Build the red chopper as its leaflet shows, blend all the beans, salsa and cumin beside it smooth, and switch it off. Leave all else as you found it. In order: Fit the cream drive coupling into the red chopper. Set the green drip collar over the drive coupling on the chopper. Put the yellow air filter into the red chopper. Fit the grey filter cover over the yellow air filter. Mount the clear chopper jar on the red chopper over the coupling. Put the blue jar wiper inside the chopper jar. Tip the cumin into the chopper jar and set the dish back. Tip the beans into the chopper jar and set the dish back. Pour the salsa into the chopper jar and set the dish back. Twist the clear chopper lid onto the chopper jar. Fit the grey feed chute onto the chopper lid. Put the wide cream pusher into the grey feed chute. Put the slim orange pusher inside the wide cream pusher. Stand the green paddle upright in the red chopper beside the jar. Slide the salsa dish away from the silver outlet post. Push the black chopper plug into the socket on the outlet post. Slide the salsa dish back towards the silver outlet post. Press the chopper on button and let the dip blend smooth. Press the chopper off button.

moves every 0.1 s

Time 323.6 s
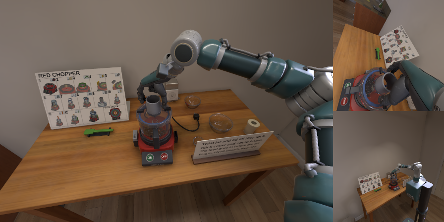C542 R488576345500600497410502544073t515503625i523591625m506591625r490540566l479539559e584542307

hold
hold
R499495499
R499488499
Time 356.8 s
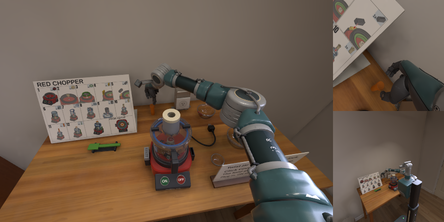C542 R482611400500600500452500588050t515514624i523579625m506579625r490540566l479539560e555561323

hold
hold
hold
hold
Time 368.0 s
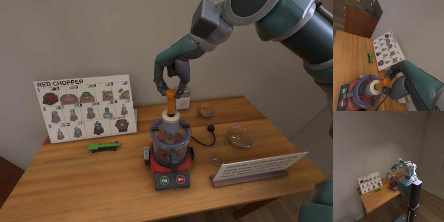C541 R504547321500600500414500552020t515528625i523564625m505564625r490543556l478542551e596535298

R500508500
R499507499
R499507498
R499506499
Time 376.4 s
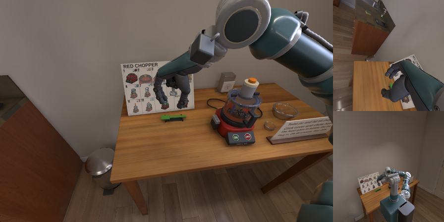C542 R503554322499600499415500553036t515521625i524572625m506573625r490540566l478539560e597539296

hold
hold
hold
hold
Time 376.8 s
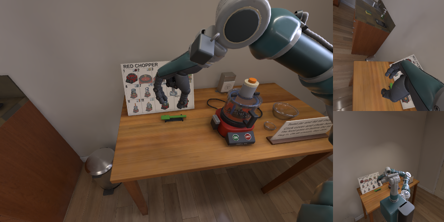C542 R501558321499600499414500552036t515521625i524572625m506573625r490540566l478539560e595543296

hold
hold
hold
R501506505500502501500
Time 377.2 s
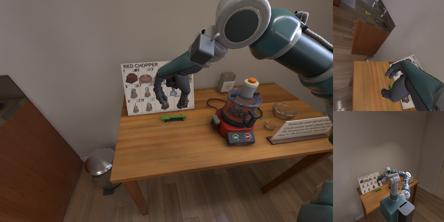C542 R501558321499600499414500552036t515521625i524572625m506573625r490540566l478539560e595543296

R502514512499505502500
R506526525498510503500
R508536535497515505500
R510544542496518506500
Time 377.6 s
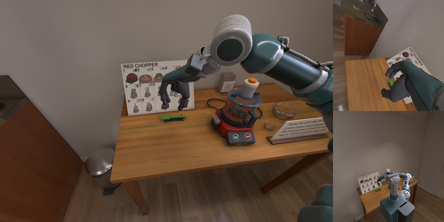C542 R504569333494600496424498565036t515521625i524572625m506573625r490540566l478539560e598548295

R510546544496518507500
R510546545497518507500
R510546545497518507500e504518497
R510547545497519506500
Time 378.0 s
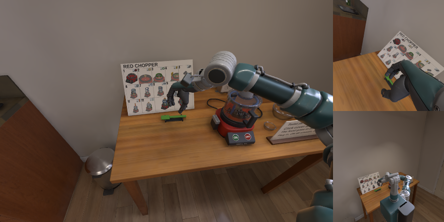C542 R511585352483598493444496582036t515521625i524572625m506573625r490540566l478539560e601553293

R510547545497519506500
R510547544497519507500
R510547544496518507500
R510547545496518507500
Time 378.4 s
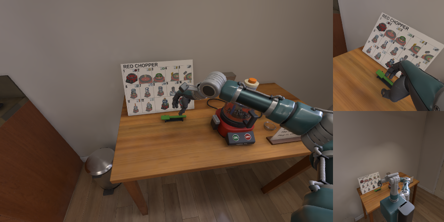C542 R515604370473596493467497594036t515521625i524572625m506573625r490540566l478539560e599561295

R509546544497518506500e486519511
R509542540498517506500e485515512
R507535534498515505500
R505525525498511504500
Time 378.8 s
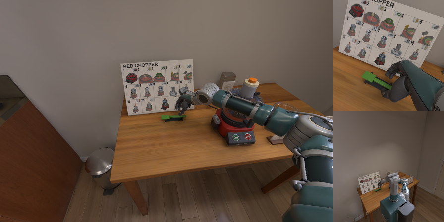C543 R518622383464593496488500599036t515521625i524572625m506573625r490540566l478539560e593569298

R502515516499507502500
R500506507500504501500
R499501501
hold
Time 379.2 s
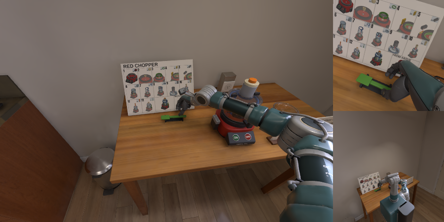C543 R519625386462593497493500600036t515521625i524572625m506573625r490540566l478539560e591571299

hold
hold
hold
hold
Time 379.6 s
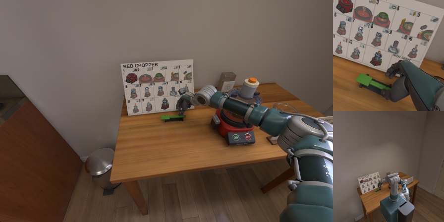C543 R519624387463593497493500600036t515521625i524572625m506573625r490540566l478539560e591571299

hold
R499499499
hold
hold
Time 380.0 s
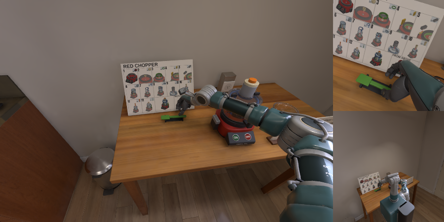C542 R519624387463593497493500600036t515521625i524572625m506573625r490540566l478539560e590571300

hold
hold
hold
hold
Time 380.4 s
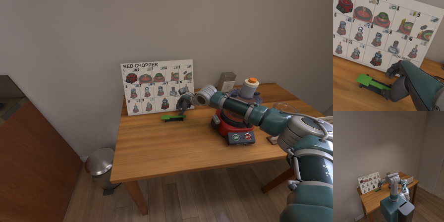C542 R519624387463593497493500600036t515521625i524572625m506573625r490540566l478539560e590571300

hold
hold
hold
hold
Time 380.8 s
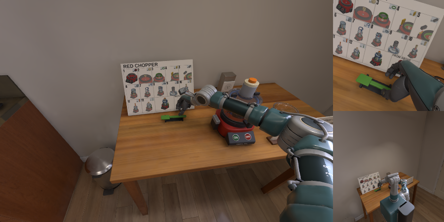C542 R519624387463593497493500600036t515521625i524572625m506573625r490540566l478539560e590571300

hold
hold
hold
hold
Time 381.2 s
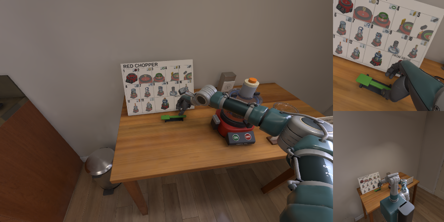C542 R519624387463593497493500600036t515521625i524572625m506573625r490540566l478539560e590571300

hold
hold
hold
hold
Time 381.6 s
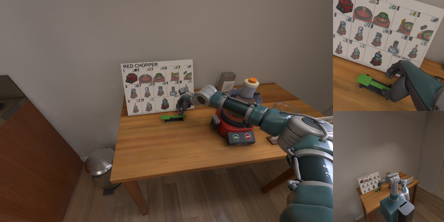C542 R519624387463593497493500600036t515521625i524572625m506573625r490540566l478539560e591571300

hold
hold
hold
hold
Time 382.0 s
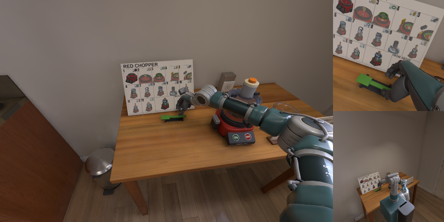C542 R519624387463593497493500600036t515521625i524572625m506573625r490540566l478539560e591571300

hold
hold
hold
hold
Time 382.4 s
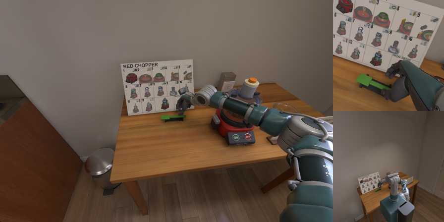C542 R519624387463593497493500600036t515521625i524572625m506573625r490540566l478539560e591571300

hold
hold
hold
hold
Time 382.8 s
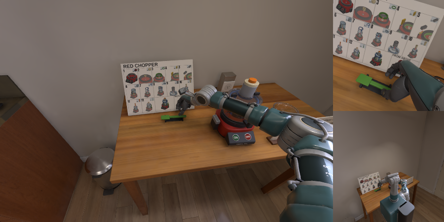C542 R519624387463593497493500600036t515521625i524572625m506573625r490540566l478539560e590571300

hold
hold
hold
hold
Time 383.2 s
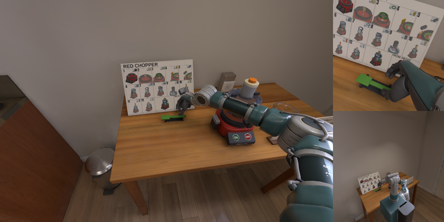C542 R519624387463593497493500600036t515521625i524572625m506573625r490540566l478539560e590571300

hold
hold
hold
hold
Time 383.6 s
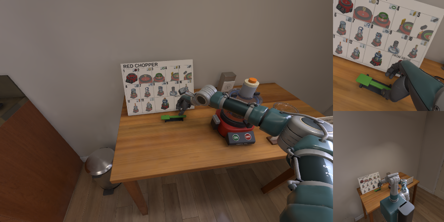C542 R519624387463593497493500600036t515521625i524572625m506573625r490540566l478539560e590571300

hold
hold
hold
hold
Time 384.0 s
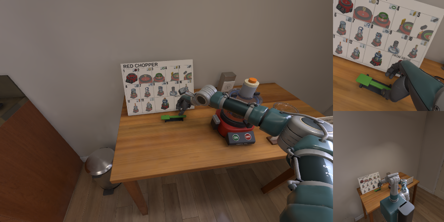C542 R519624387463593497493500600036t515521625i524572625m506573625r490540566l478539560e590571300

hold
hold
hold
hold
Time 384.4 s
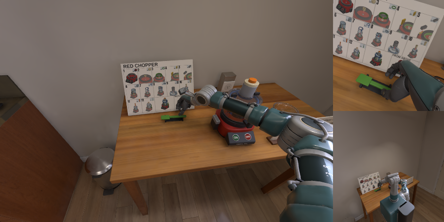C542 R519624387463593497493500600036t515521625i524572625m506573625r490540566l478539560e591571300

hold
hold
hold
hold
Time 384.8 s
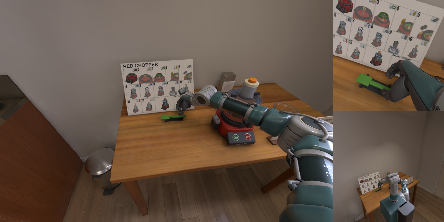C542 R519624387463593497493500600036t515521625i524572625m506573625r490540566l478539560e590571300

hold
hold
hold
hold
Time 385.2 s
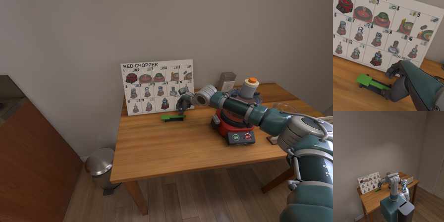C542 R519624387463593497493500600036t515521625i524572625m506573625r490540566l478539560e590571300

hold
hold
hold
hold
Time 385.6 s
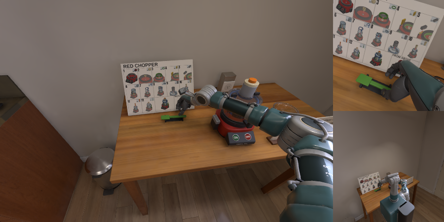C542 R519624387463593497493500600036t515521625i524572625m506573625r490540566l478539560e590571300

hold
hold
hold
hold
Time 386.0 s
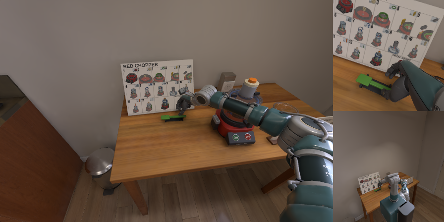C542 R519624387463593497493500600036t515521625i524572625m506573625r490540566l478539560e590571300

hold
hold
hold
hold
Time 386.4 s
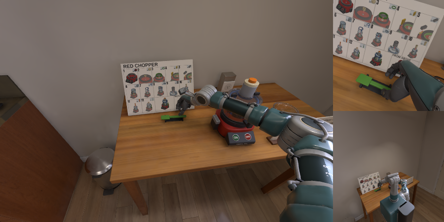C542 R519624387463593497493500600036t515521625i524572625m506573625r490540566l478539560e590571300

hold
hold
hold
hold
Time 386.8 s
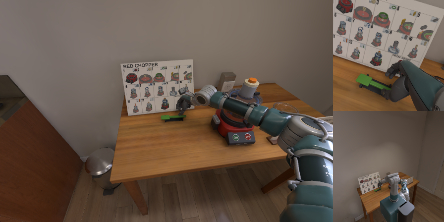C542 R519624387463593497493500600036t515521625i524572625m506573625r490540566l478539560e590571300

hold
R498503498
R496508497
R495515496
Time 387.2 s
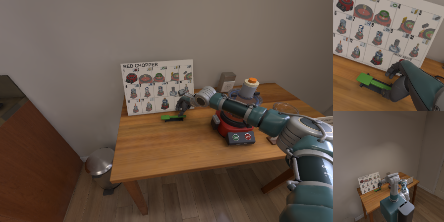C542 R518627386463593497493500600036t515521625i524572625m506573625r490540566l478539560e590572300

R496518496
R497519497
R499516498
R499509499
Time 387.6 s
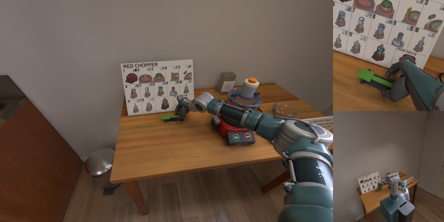C543 R518634386463593497493500600036t515521625i524572625m506573625r490540566l478539560e589575300

hold
R499500499501499500500
hold
hold
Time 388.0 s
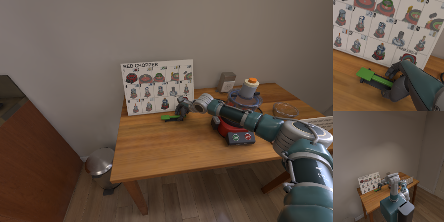C542 R518634386463593497492500600036t515521625i524572625m506573625r490540566l478539560e589576299

hold
hold
Rt500502500i500499500
Rt500506500i500495500m500495500
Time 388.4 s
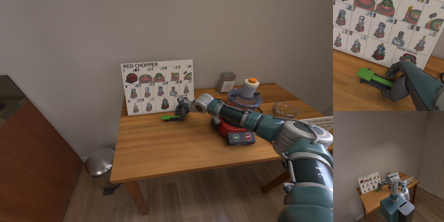C542 R518634386463593497492500600035t515522625i523572625m506573625r490540566l478539560e589575299

hold
Rt500506500i500495500m500495500
Rt500505500i500495500m500495500
Rt500502500i500495500m500495500
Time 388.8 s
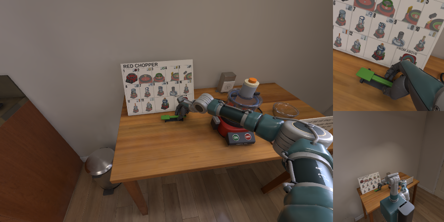C542 R518634386463593497492500600022t515529625i524565626m506566625r490540566l478539560e589575299

Rt500499500i500495500m501500500
Ri500495500m500502500
Ri500495500
Ri500494500
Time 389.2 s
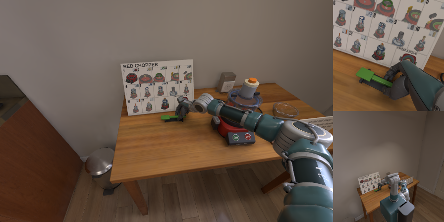C542 R518634386463593497492500600020t515528625i524559626m506567625r490540566l478539560e589575299

Ri500494500
Ri500494500
Ri500494500
Rt501510498i499496498m500496499r500500499l500500499
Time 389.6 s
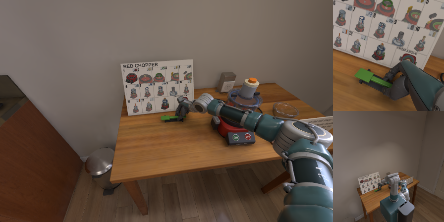C542 R518634386463593497492500600018t515527625i524553626m506567625r490540566l478539560e589575299

Rt502518495i498494496m500493497r500500497l501500497
Rt502524492i498492495m500490496
Rt503518494i498490495r500500497l501501497
Ri497486494r500500497l501501497
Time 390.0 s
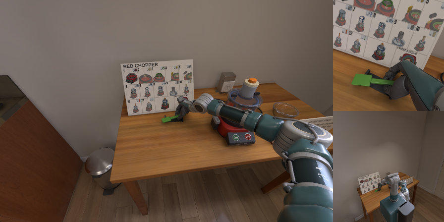C543 R518634386463593497492500600009t513534623i525555625m506561623r490540562l479539556e589575299

Rr500500497
Rt505515495i496487495r500500497l500500498
Rr500500497l500500498
hold
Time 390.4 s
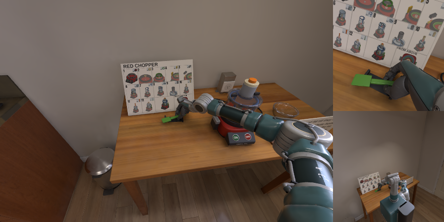C542 R518634386463593497492500600009t513534623i524555625m506561623r491540559l479540554e589575299

Rt506516495r500501498l500501498
hold
hold
Rr499501499l500501499
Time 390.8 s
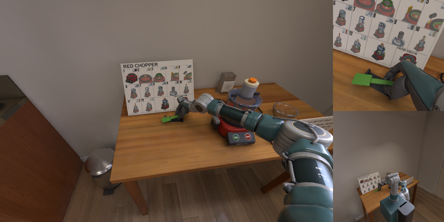C542 R518634386463593497492500600009t514533624i524555626m506561623r491541557l479541552e589575299

hold
hold
Rt506516495i497486494r500501499
hold
